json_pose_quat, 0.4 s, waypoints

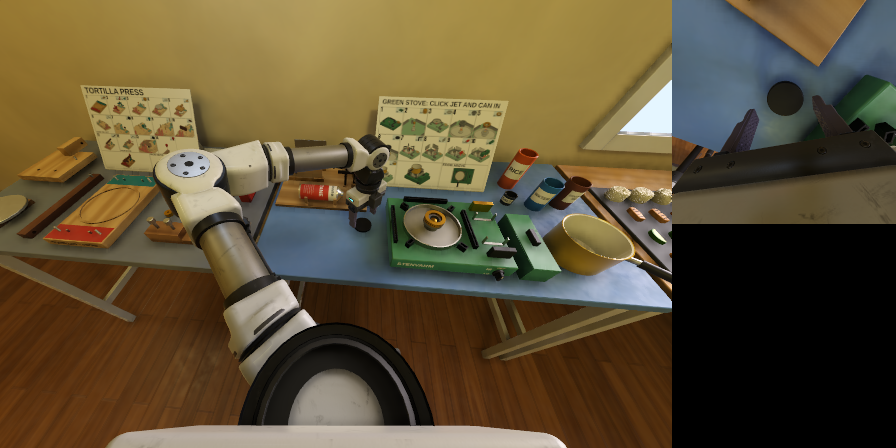R 711 -83 52, 1 0 -100, 63 -77 1, 76. Base. Head 0 50. Camera 247 0 567, 64 0 -77, 0 -100 0
{"arm": {"position": [0.711, -0.083, 0.052], "rotation": [0.003, 0.941, 0.337, 0.003], "gripper": 0.076}, "base": [0.000, 0.000, 0.000], "head": [0.001, 0.872]}

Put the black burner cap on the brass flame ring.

{"arm": {"position": [0.713, -0.085, 0.020], "rotation": [0.002, 0.942, 0.337, 0.003]}}
